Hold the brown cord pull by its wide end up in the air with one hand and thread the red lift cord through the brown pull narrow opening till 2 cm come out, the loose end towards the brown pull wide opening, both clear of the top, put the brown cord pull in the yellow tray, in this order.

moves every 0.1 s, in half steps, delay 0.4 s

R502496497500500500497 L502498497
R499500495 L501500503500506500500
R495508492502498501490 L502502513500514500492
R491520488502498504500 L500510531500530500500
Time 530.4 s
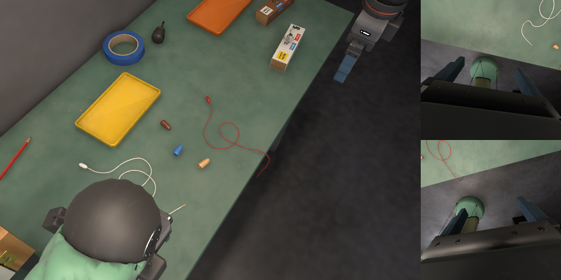C560 R581629378500600500554500584110e702611377 L484635276500600500554500584110e443595157

R487532483503496507492 L501516549500548500493
R482540480505496508500e497518505 L500522563500560500500
R480544479507494509492e494522506 L501524568502566501493
R478548475506494510500e496516502 L501524568502568501500
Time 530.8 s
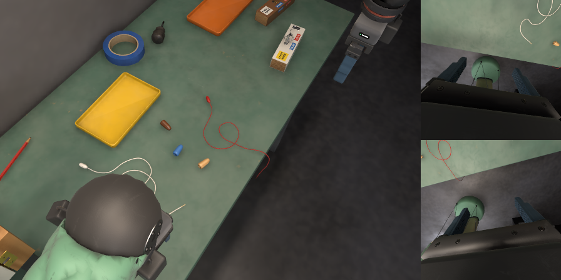C560 R581630377500600501553500585100e702611377 L484636278500600500559500580102e443596159

R479546473506494510491 L502522567502568501493
R480542474506494510500 L502522567502568501500e510524576
R481544477504494509492 L502522564500566500494e512522573
R479544476504494509500 L502524567500566500500e514526574
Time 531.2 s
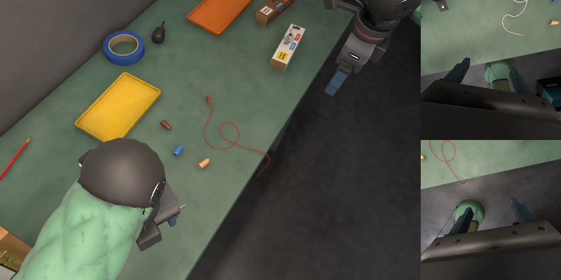C560 R577639374494600504550500586084e702615377 L483641292500600500588500547088e443600171

R481544477506496510493 L501524568502566501493e517526573
R478544478506496510500 L502522571502568501500e519528574
R479544476506494510491 L500524570502566501493e521524573
R479542476506494513500 L501524568502566501500
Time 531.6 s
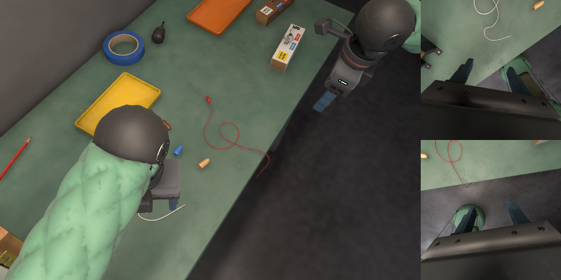C560 R572649369487599506547500588067e703618377 L484646306500600499600500500075e445605185

R481542477506496513493 L501524568502566501494
R481542477506496513500 L503522569503568499500
R478542478506494513494 L503522569503568499494
R477544477506494513500 L501522568502568501500e535518574
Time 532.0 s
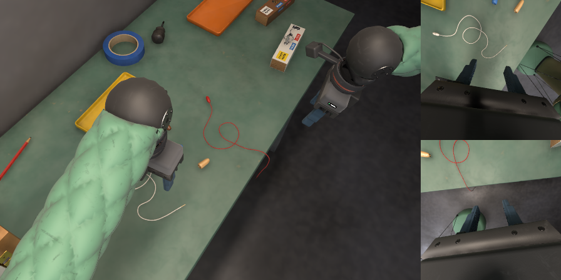C560 R568660365480597510543500590051e703619377 L484652322500600500588500453061e448609199

R478542478504494512493 L501522568502566501495e538512574
R479544476505494515500 L501522568501568498500
R479542476505494515493 L502520567501566498495
R479544476505494515500 L502524564503566499500
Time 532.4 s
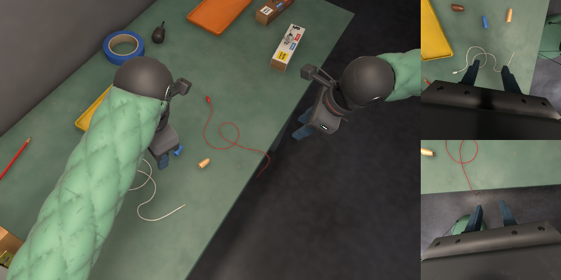C560 R563669361471595513540500592038e703622377 L484657337501600500555500416049e453614212

R480544479505494515500 L501524561503568499500e545518569
R482544480505494515500 L500530558502568501500e546518567
R483544481506496513500e489484507 L503536558502568501500e551524570
R485544482504496512500e486488508 L501544552501564498500e552530566
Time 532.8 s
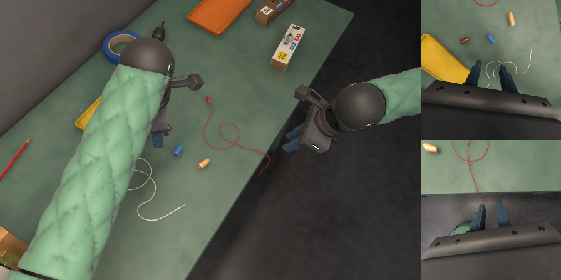C560 R559680357461591515536500593024e703623377 L484663352502600499509499400039e460617226

R488546486504496512500 L499552544501562498500
R490534489503496511500 L501538533500552500500
R494524490502496508500 L502526520502536501500
R497512493 L501514510502520501500
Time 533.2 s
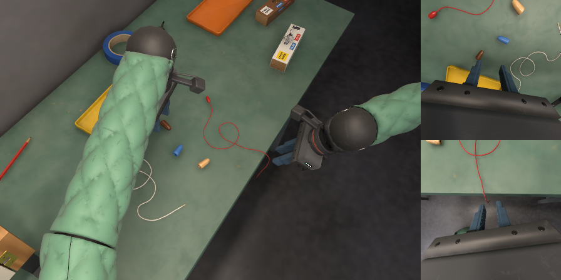C560 R555690353452586517533500594024e701622378 L484671365502600498460500408039e469620238

R499502495
L501498498500502500500
hold
hold
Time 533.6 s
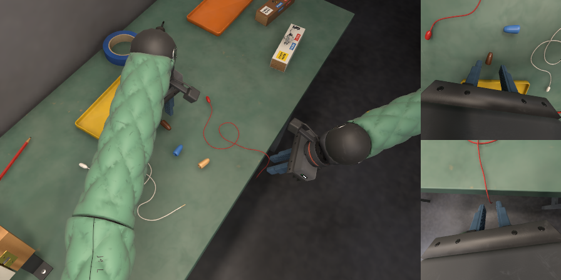C560 R553697351446582517530500595024e699623379 L484679372502600498433500426039e475625246

R501496498
L500496496
R502494497 L501494494
L501492494
L501494494
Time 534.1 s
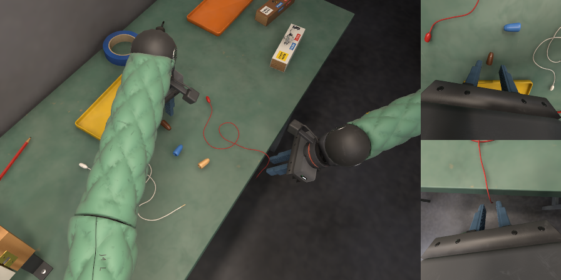C560 R553697351445582517530500595024e699623379 L484679372502600497431500428039e476626246

R499496497
hold
R501496498502500501493 L501496498500500500490
R501500498 L501500498
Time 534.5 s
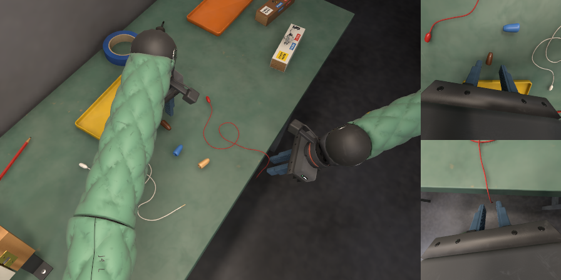C560 R553697351445582517530500595024e700623379 L484679372502600498431500427039e475625246

R498502499 L503504499
R496504500 L502508501
R496506500e486498508 L502508501
R496506500e483500506 L502508501
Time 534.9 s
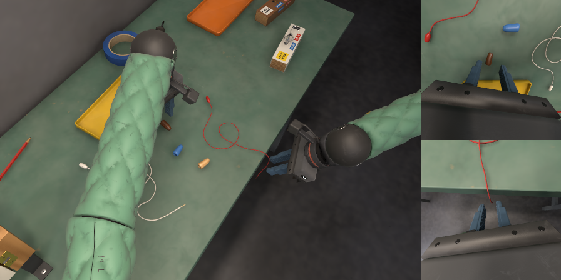C560 R553697351445582518530500595022e699623379 L484679372502600497431500427039e475626246

R497506498e484500507 L502506501
R496504500500502500500e486500508 L500506500
R497506498 L501508498
R496506500 L501508498
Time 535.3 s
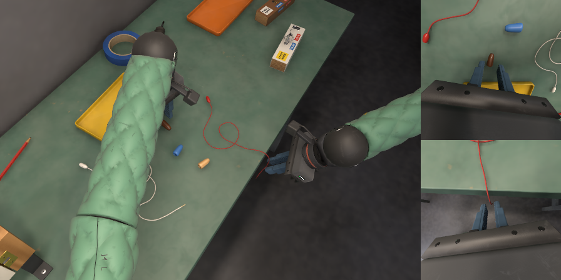C560 R552699352445582518530500595017e698623379 L484681373502600497431500427029e476627247

R496506500 L501508498
R497504501e490502506 L501508498
R497504501e488506504 L502508497
R498504499e488504504 L502506497
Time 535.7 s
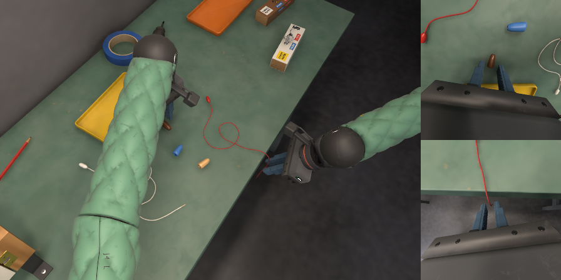C560 R551701352445582518531500595017e696623380 L484684373502600497431500427029e476628247

L500504496
L500504496
L499502497
L502496497
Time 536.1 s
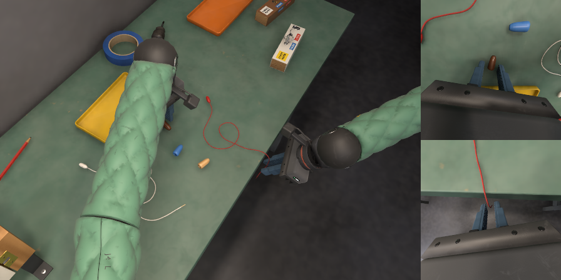C560 R550702353445582518531500595017e695624380 L484686373502600497431500427029e477629247

hold
hold
L499496497
hold
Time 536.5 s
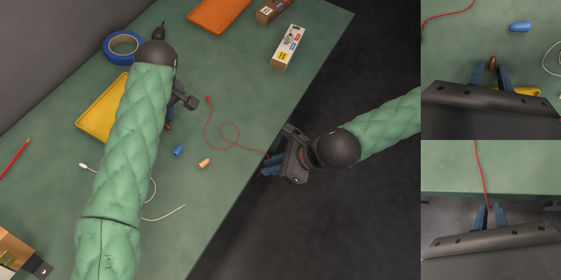C560 R550702352445582518531500595017e695624381 L484687373502600498431500427029e476630247

hold
hold
R501496498500498500491 L502494497503500499482
hold
hold
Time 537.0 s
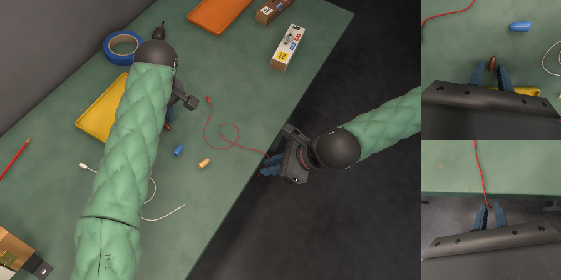C560 R550703352445582518531500595017e695624381 L484686373502600497431500427029e476630247

R500498496 L499498497
hold
hold
hold
R501496498500500500497
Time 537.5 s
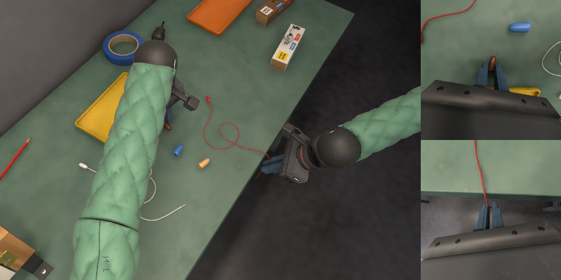C560 R550702353445582517530500595006e695624380 L484686373503600498431501427014e476630247

hold
hold
hold
hold
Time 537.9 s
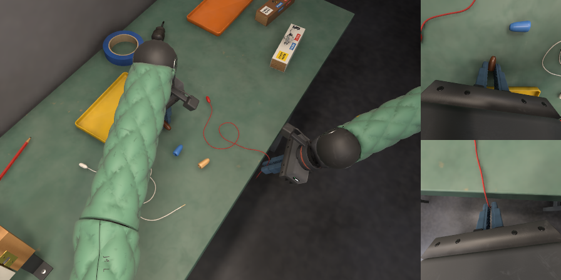C560 R550703352445582517530500595006e695624381 L484686373503600498431501427014e476630247

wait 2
R506488494 L502490497500498500500
R513476494 L502480497500496500500
R519454492499506497500 L502464497500492500500
R521436492495514492500 L500454496500488500500
R519426492490528482500 L502446492498484499500
R514424497485542475500e452478522 L506448490499480497500
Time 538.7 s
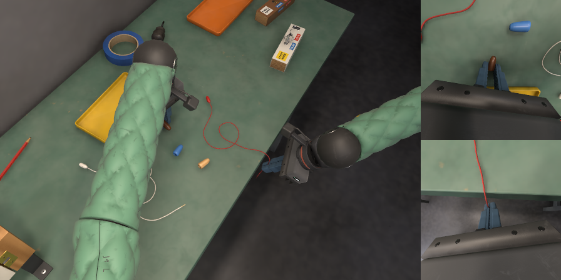C560 R550702352445582517530500595000e696624380 L484686373503600498432501427014e476630247

R508414498482552471500 L509458489499470495500
R503414499481554470500 L511472486496464491500
R495410504477554472500 L517472482494460490500
R491418504471552478500 L517476480496460488500
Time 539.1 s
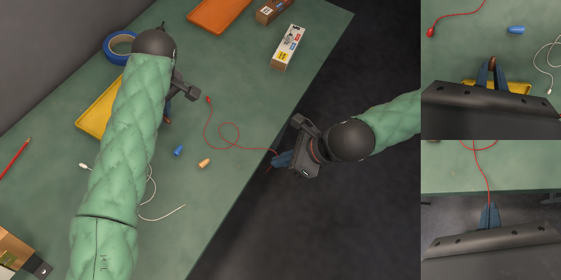C560 R554691351452586520540502592000e698624379 L485678373503600498438500422014e476626246

R485424505466552482500 L518478481496460488500
R480424507464554486500 L518480481496460488500
R474428508466552487500 L517480482498462485500e494502494
R472428509466552487500 L517480482499464478500e490504489
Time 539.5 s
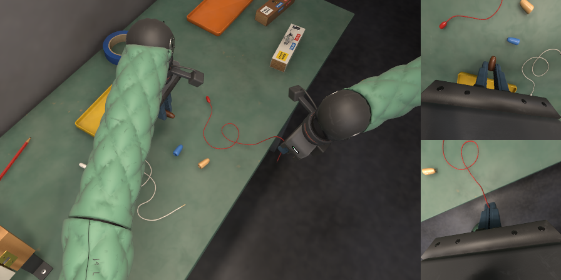C560 R555673352478596519572502570000e685615384 L487671370509600497459501409014e474625245

R467430508466552487500 L517478482501466475500
R465434512465552488500 L518482485502466473500
R459440515465552493500 L517476487502468473500
R456450516466552498500 L519480488500468472500
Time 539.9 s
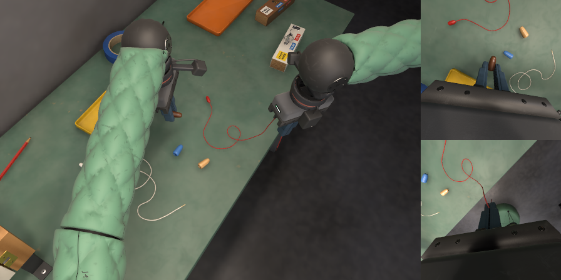C560 R551658354493600500593506537000e676608386 L490667367519598499487501401014e471626241

R450460517467552508500e489500503 L516480489503470472500
R446466521467552516500e499506502 L518480490509472470500
R441472525468552518500e503512502 L515480490514474469500
R437478528469552521500e501520503 L514480492515474467500
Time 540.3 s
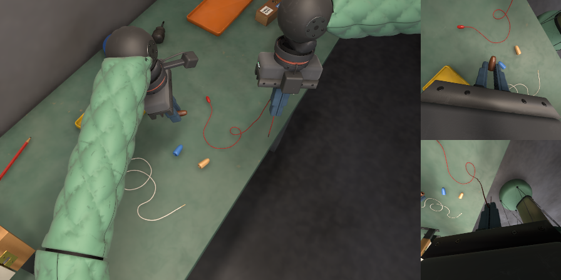C560 R543645357497597476600503498000e670604387 L494664364536593506512502401014e467630235

R436480529470552519500e501518503 L511480493514476469500
R438480530470552519500e501516503 L513480494514476469500
R440480530472548520500e496514502 L513480494513476470500
R447482527473544519500e496512502 L510482492512478472500
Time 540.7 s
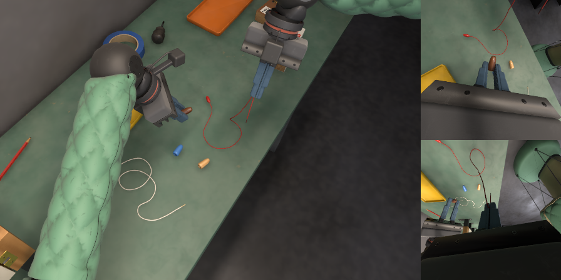C560 R532638362477588458592505460000e670604387 L497660363552583520533502406014e462639227

R461486519480534514500 L509486493510486480500
R477490512490520508500 L505490496505492487500
R489494503497510505500 L504494498503496495500
hold
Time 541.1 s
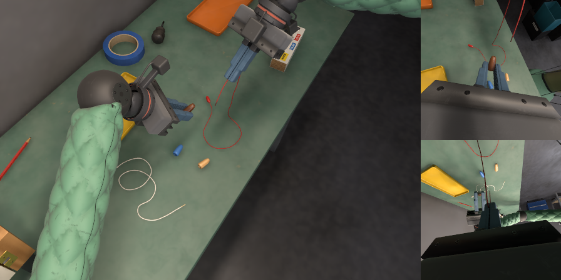C560 R518634369450573454570504429000e672607387 L499656362563567538550502413014e458651218

R500498496
L502494497500500500500
hold
L500496496
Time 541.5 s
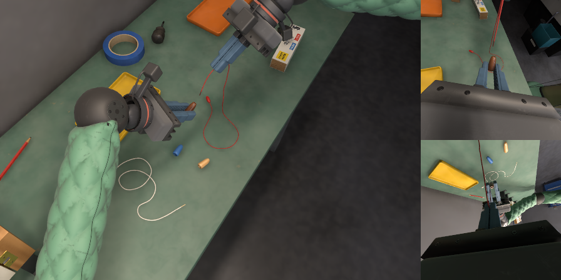C560 R512632372437565457557500418000e673608387 L501655362567558546557500418014e457657214

hold
R500498496
hold
hold
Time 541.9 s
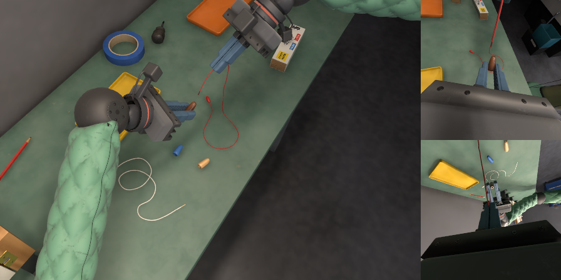C560 R512632372437564457557500418000e673608387 L501655362567558546557500418014e457657214

hold
hold
hold
hold
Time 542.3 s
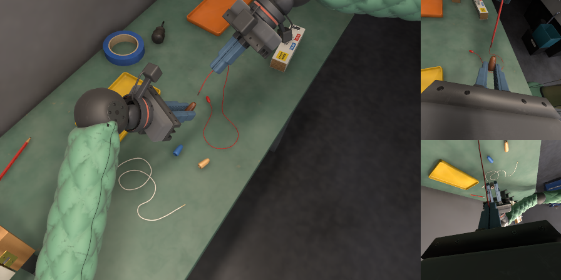C560 R512633372437564457557500418000e673608387 L501655361567558546557500418014e457657214

R501496491
R499498486
R497498482
R495500481
R495502485
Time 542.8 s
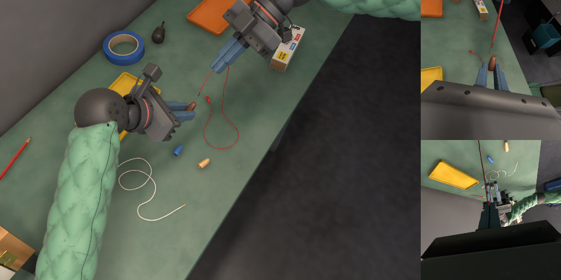C560 R512633372437564457557500418000e673608387 L501655362567558546557500418014e457657214

R496504491
R497506493
R497506493
R497506493
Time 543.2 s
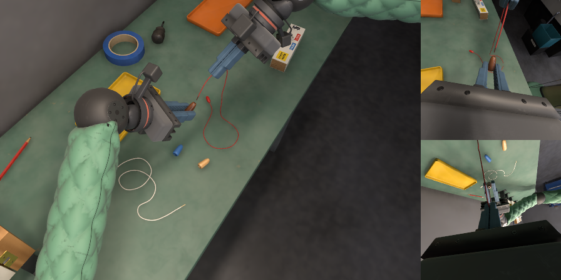C560 R511633369437564457557500418000e672608387 L501655361567558546557500418014e457657214

R497504493
R497502493
R497502493
hold
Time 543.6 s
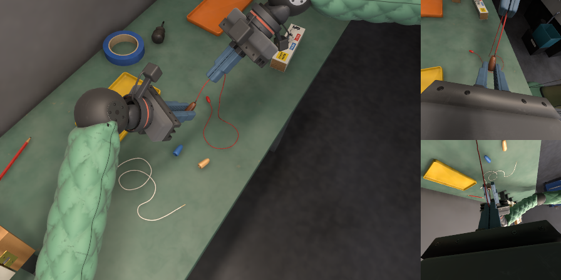C560 R510635368437564457557500418000e672608387 L501655362567558546557500418014e457657214

hold
hold
hold
hold
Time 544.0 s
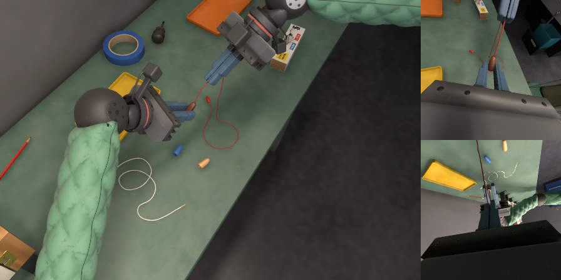C560 R510637367437564457557500418000e671609387 L501655361567558546557500418014e457657214

hold
R499500497
R498502496
R496508495
R495512492
R495516492
R495516492
R494514494
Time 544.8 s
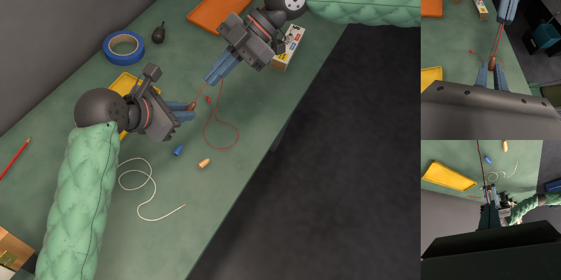C560 R509637367437564457557500418000e671609387 L501655361567558546557500418014e457657214

R492514493
R493514491
R493514491
R493514491
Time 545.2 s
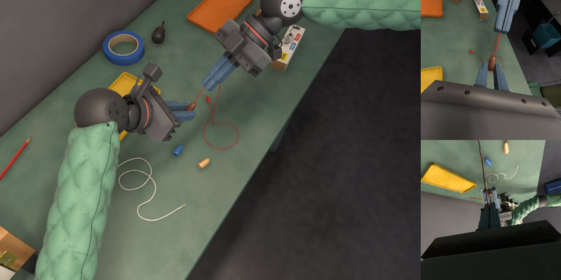C560 R508641367437564457557500418000e670610388 L501655362567558546557500418014e457657214

R492514493500500500500e479498504
R495508492
R497502493
hold
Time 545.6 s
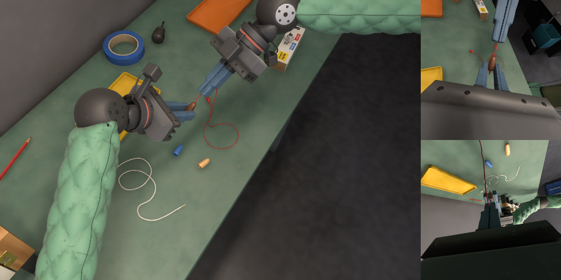C560 R507645366437564457557500418000e668610388 L501655361567558546557500418014e457657214

R499498497
R501498498
hold
hold
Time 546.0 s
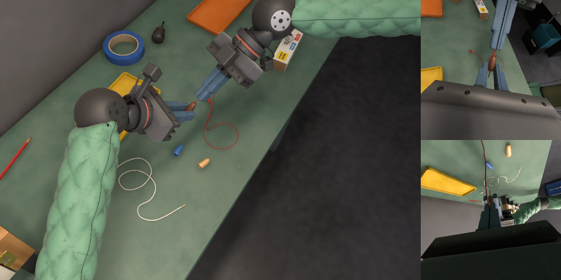C560 R505647365437564457557500418000e667610388 L501655361567558546557500418014e457657214

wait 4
R495498501 L493498503498500503500
R484500507 L483500509495500509500
R468506518 L466502517491500515500
R456512527 L453506523486500520500
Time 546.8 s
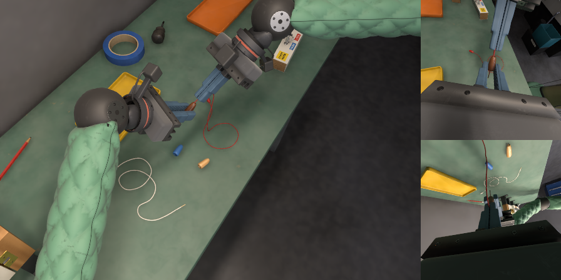C560 R505648365437564457557500418000e667610388 L501655361567558546557500418014e457657214

R446516533 L442510531483498525500e519432558
R443520536e428498508 L438514533482498526500
R443524536 L438518533486500524500
R446528533 L444526532489500519500
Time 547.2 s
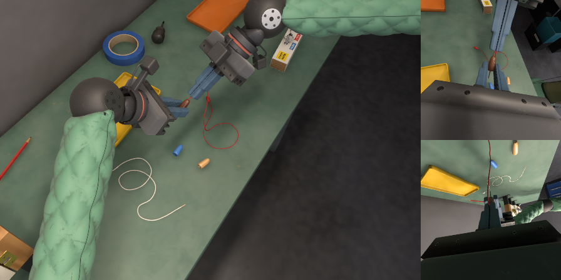C560 R500649368437564457557500418000e663610389 L495656365562565543557500418014e458653217

R448536532 L445534530492498514500
R451538531 L448538529494498510500
R449542530 L449538530497500510500
R451544531e427524501 L452540530496500511500
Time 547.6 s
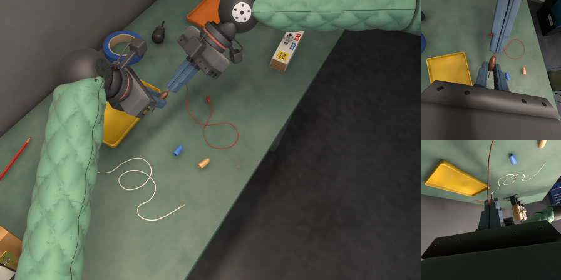C560 R488655376437564456557500418000e651609390 L482660372550579534556500417014e461640227

R458542528e433522499 L457540525495500509500
R463536522 L463538522497500505500
R472536516 L472536516
R479532511 L479534511
